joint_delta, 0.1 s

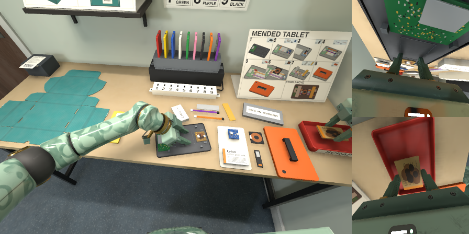R joints 81 78 -93 68 -110 84 67, 420 -622 56, 0 0 -100, -98 21 0, 55. L joints 57 19 -73 90 -127 61 136, 459 -69 20, 5 -66 -75, 100 7 1, 40. Torso joints 306. Base. Head -4 52. Camera 152 -5 535, 62 -5 -78, -7 -100 0

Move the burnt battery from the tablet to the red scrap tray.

R464484499496522453531490 L496494494486493496499500 E500500
